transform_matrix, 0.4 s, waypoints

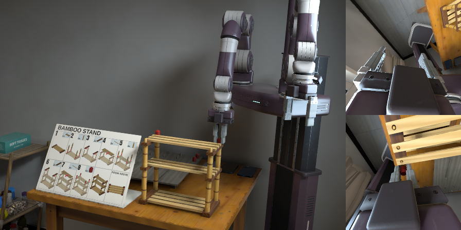R 284 27 278, 0 1 -100, 67 -74 0, 20. L 194 355 425, 1 1 -100, 1 -100 -1, 94. Base. Camera 1201 1410 695, -44 -87 -19, -89 44 5
right matrix: 0.741 0.672 0.003 0.284 0.672 -0.741 0.006 0.027 0.006 -0.003 -1.000 0.278; gripper: 0.020
left matrix: 1.000 0.008 0.006 0.194 0.008 -1.000 0.006 0.355 0.006 -0.006 -1.000 0.425; gripper: 0.094
base: 0.000 0.000 0.000

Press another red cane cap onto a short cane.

right matrix: 0.741 0.671 0.002 0.284 0.671 -0.741 0.005 0.027 0.005 -0.003 -1.000 0.283; gripper: 0.001
left matrix: 1.000 0.008 0.006 0.193 0.008 -1.000 0.006 0.355 0.006 -0.006 -1.000 0.426
